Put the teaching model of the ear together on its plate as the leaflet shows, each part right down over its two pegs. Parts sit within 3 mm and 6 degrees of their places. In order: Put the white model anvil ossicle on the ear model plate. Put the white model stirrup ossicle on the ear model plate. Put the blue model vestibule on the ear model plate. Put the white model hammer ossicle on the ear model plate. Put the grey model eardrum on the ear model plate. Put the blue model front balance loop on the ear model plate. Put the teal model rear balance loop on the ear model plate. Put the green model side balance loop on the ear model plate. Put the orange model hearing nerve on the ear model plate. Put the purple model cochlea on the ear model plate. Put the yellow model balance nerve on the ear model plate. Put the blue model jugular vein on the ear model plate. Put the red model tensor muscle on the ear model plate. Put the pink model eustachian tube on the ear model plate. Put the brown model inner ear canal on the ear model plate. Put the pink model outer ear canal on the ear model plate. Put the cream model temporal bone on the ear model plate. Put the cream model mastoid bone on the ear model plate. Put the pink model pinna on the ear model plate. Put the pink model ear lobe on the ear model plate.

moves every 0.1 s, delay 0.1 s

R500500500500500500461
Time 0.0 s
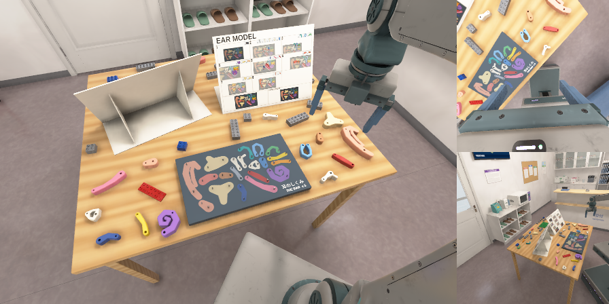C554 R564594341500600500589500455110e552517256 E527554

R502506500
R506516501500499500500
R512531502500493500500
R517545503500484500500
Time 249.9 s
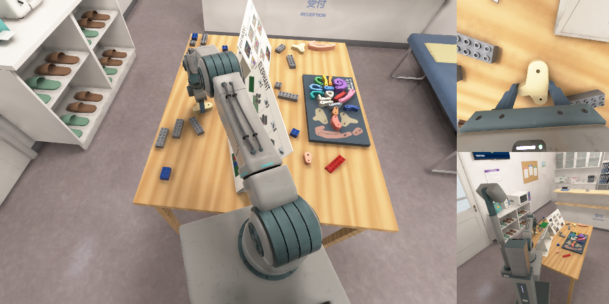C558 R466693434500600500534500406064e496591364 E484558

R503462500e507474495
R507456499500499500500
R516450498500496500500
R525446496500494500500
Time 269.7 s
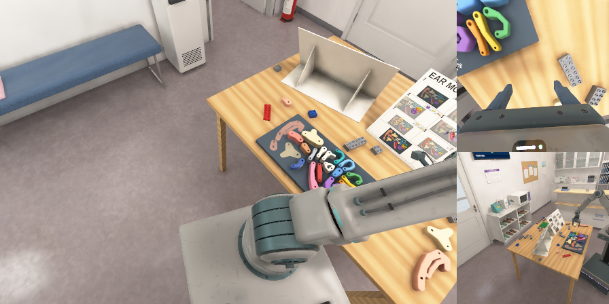C558 R646676314499600500594500534087e600548284 E484558

R548501464500497500500
R548502465500497499500
R546503466500496499500
R539509471
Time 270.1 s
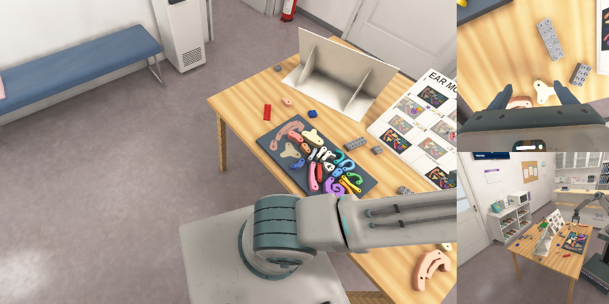C558 R667677299500600500592500539087e608558273 E484558

R530515477
R518517487
R508515495
R502509499
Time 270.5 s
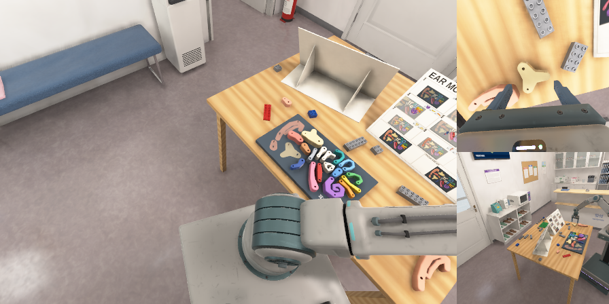C558 R679683291499600500592500540087e613569268 E484558

hold
R500500500500499500500
hold
hold
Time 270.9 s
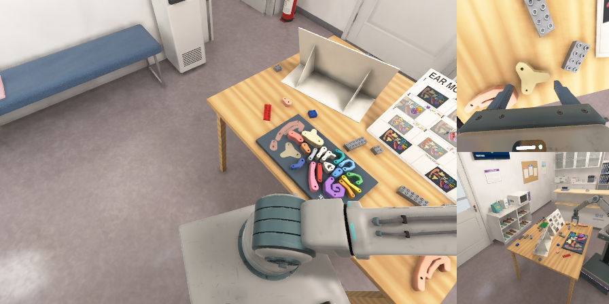C558 R679684291500600500591500541087e614570268 E484558

R501505502
R502511504
R503516504
R502517502
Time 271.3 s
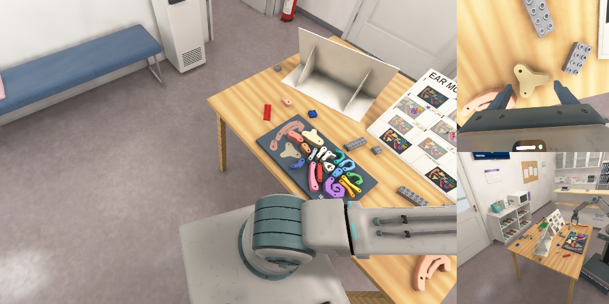C558 R680687292499600500591501541087e615572269 E484558

R500515501
R500510500500500499474
R500505500
hold
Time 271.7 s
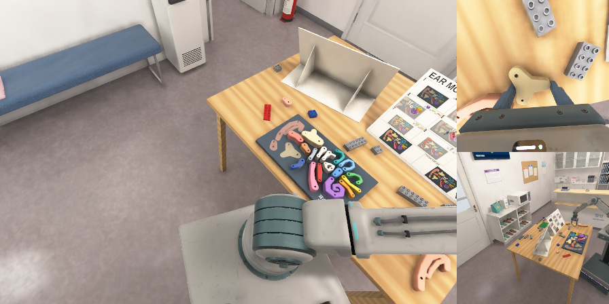C558 R680693292500600500591500541072e617577270 E484558

hold
R500500500
R500489500
R499476500500500500500e493484495
R495464503500502500500
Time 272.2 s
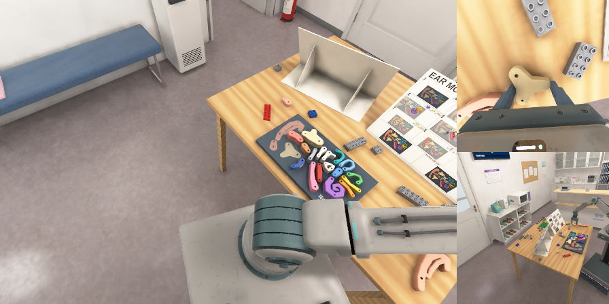C558 R680690292500600500591500541072e617576269 E484558

R489461508500505500500
R474469519500512500500
R458481529500521501500
R450491534500531501500
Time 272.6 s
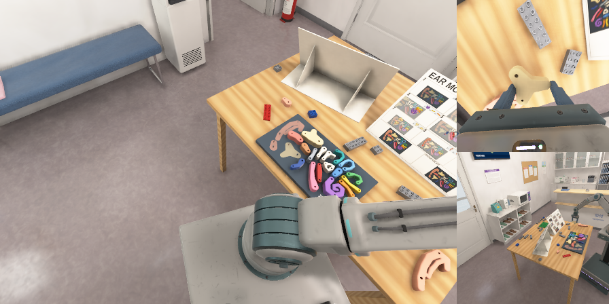C558 R672676298501600500596499528072e610563271 E484558

R449496535500538500500
R451499534500542500500
R452499533500543501500
R452499533500543501500
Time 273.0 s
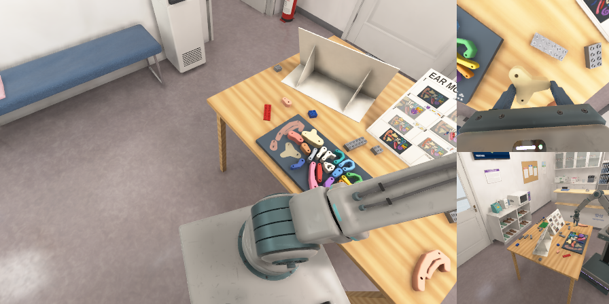C558 R650675312501600500596499471072e601549285 E484558

R452499533500543500500
R452499533500543500500
R452500533500543501500
R453500533500543501500
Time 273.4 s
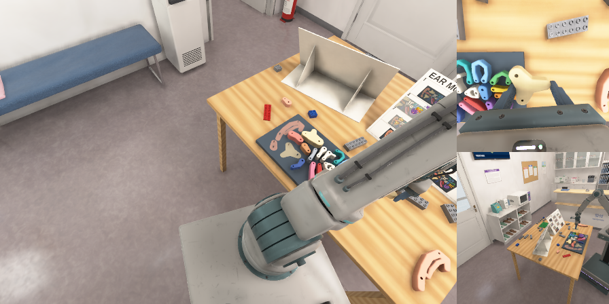C558 R629675326500600500559500419072e589542302 E484558

R452499533500543500500
R452499533500543500500
R452499533500543500500
R453500533500543500500e463497530
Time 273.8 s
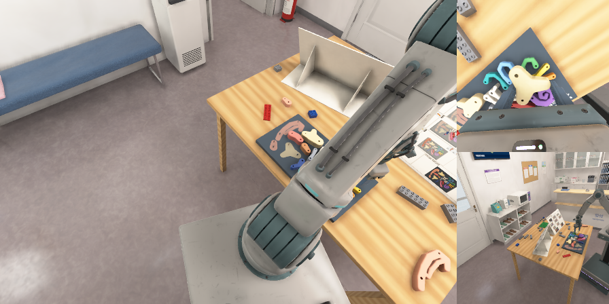C558 R608674340500600500498500400072e575538318 E484558

R452500534500543500500e461498528
R452500534500543500500
R452499534500542500500
R450499535500538500500
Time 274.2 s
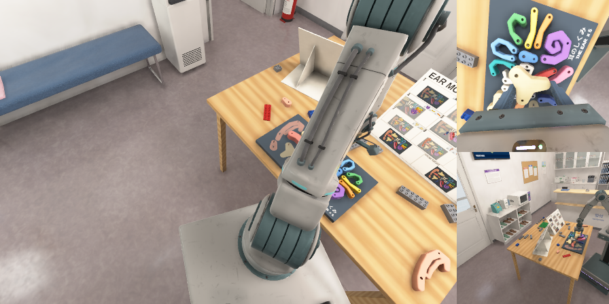C558 R587675355500600500439500421072e557537331 E484558

R449500535501532500500
R453504533501522500500
R461507527500512500500
R475511518500505500500
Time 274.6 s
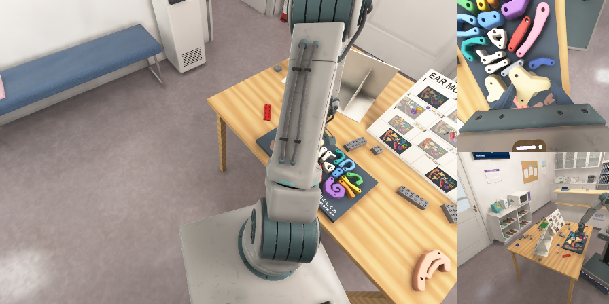C558 R566676369500600500412500453072e537539340 E484558

R487513509
R495509504
hold
R500500500
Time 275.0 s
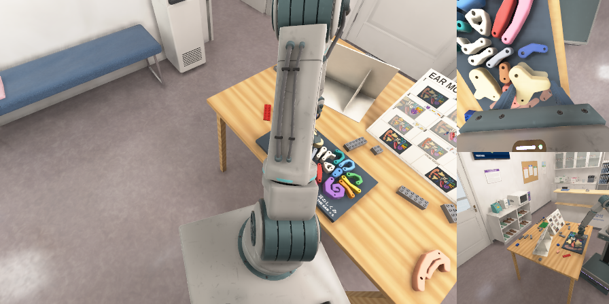C558 R560680372500600500411500455072e532543344 E484558

R501500499500501500500
hold
R500499500
hold
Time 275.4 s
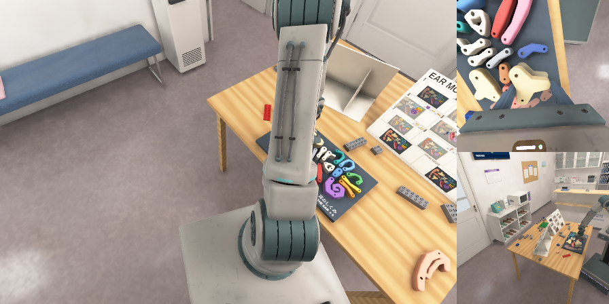C558 R560680372500600500410500456072e532543344 E484558

R498500499
R497502498
R498505498501500500500
R499508499
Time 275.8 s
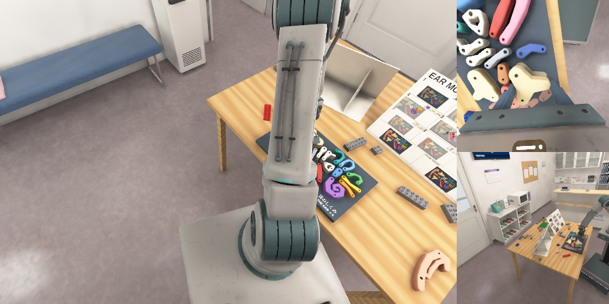C558 R559681372500600500410500456072e532543344 E484558

R500509500
R500509500
R500509500
R500509500
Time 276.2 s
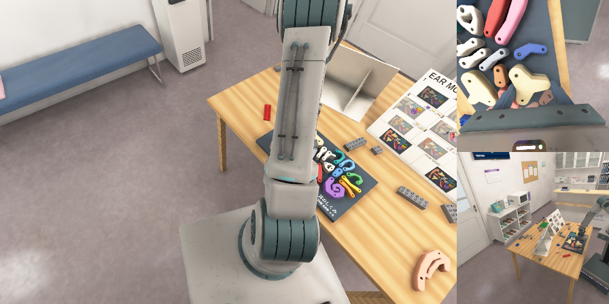C558 R559685372500600501410500456072e534545346 E484558

R500509500
R500508500
hold
hold
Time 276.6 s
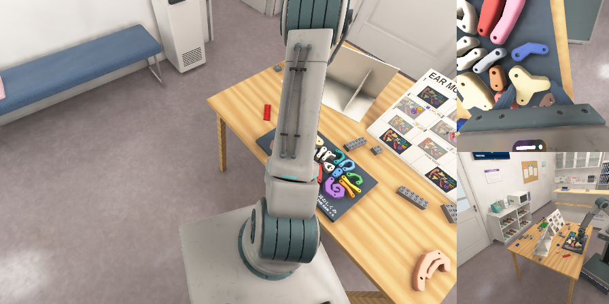C558 R559688372500600501410500456072e537548348 E484558

hold
R501501500500500500510
hold
hold
hold
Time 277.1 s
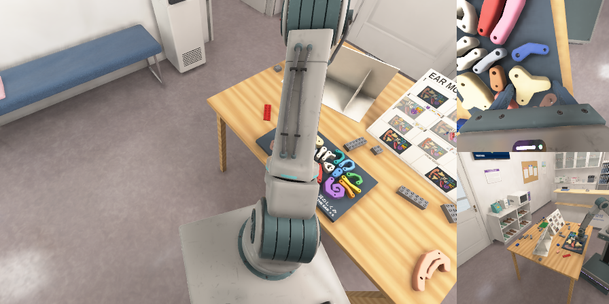C558 R559689372500600501410500456082e537548349 E484558

R499494500
R499483500
R504476495
R513474486500498500500
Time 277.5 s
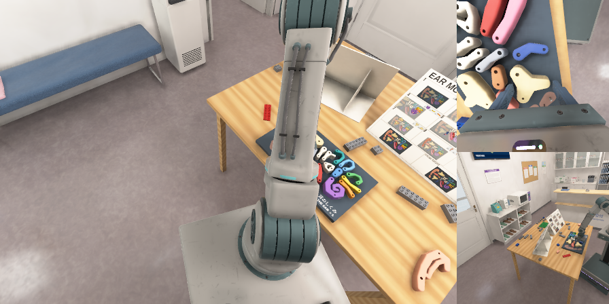C558 R559685372500600501410500456082e535546347 E484558

R524480474500495500500
R535490463500490500500
R541497456499484500473
R543500454499478500500
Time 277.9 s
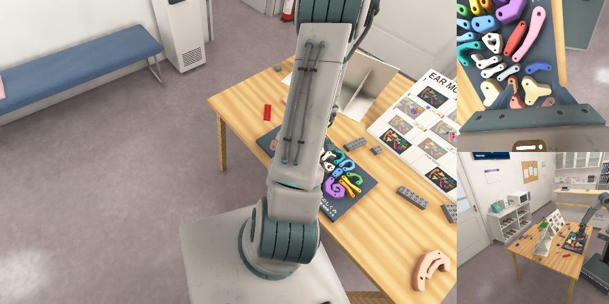C558 R569677362500600501414501449082e542539338 E484558

R542500454500474501500
R543500454500472501500
R543500454499471500500
R542500454499471500500
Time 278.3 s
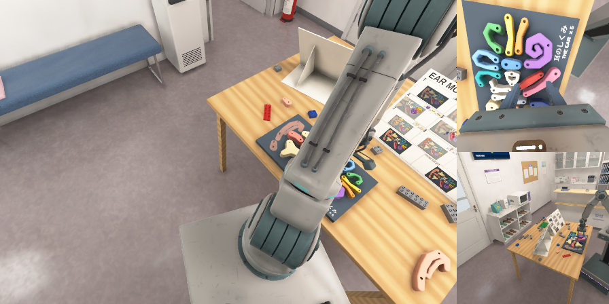C558 R588677342499600501439500421055e562536326 E484558

R542500454500472500500e537501461
R543500454500472500500e535502459
R543500454500472500500
R542500455500472500500
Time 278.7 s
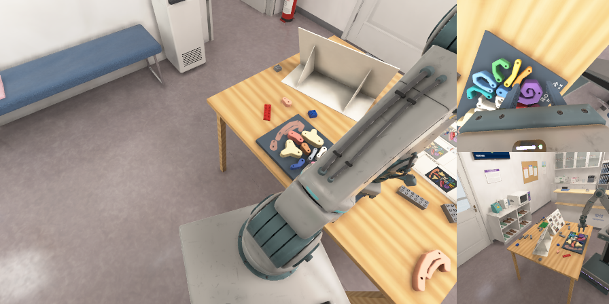C558 R607677323499600500477500403055e578536310 E484558

R543500454500471500500
R543500454500471499500
R542501454500472499500
R542500455500472500500
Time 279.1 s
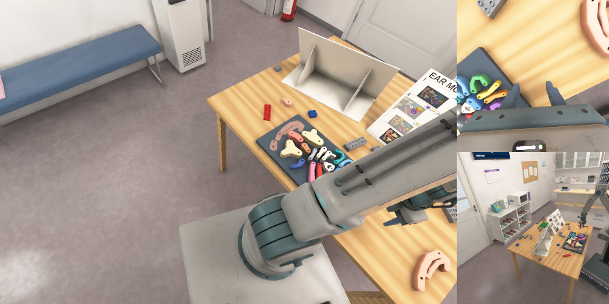C558 R626677303500600500520500402055e590539292 E484558

R543500455500474500500
R543500455500478500500
R539503458500484500500
R534508464500490499500
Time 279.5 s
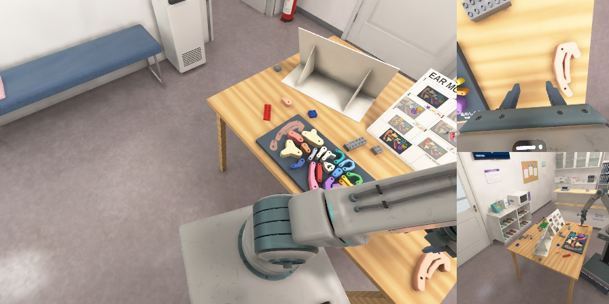C558 R645677283499600500556500417055e598545275 E484558

R524513474500495499500
R513516486
R506513495
R502506498
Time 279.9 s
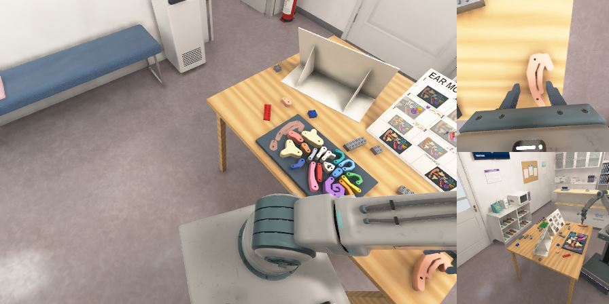C558 R656682272500600500563501423055e604553267 E484558

hold
hold
hold
R501510501
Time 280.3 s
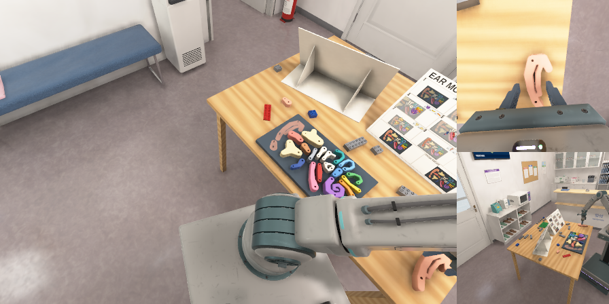C558 R657684271500600500563500423055e605554266 E484558

R502519501
R502521501
R501516500500500500474
R499509500
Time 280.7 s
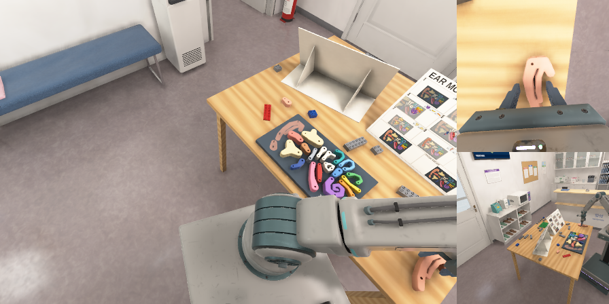C558 R658690272500600500563500423055e608559267 E484558

R500503500
hold
R500499501
R500489501
R500475501
